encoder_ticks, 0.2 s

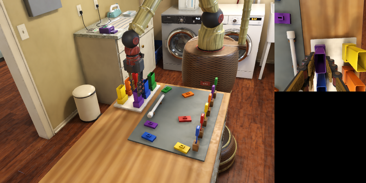R joints 29 27 26 79 1 48 -24, 598 -306 105, 0 1 -100, -10 -100 -1, 25. Torso joints 261. Base. Camera 1490 108 708, -77 -36 -53, -36 93 -10
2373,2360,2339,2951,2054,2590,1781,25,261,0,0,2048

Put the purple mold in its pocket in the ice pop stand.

2373,2359,2339,2951,2055,2588,1780,40,261,0,0,2048
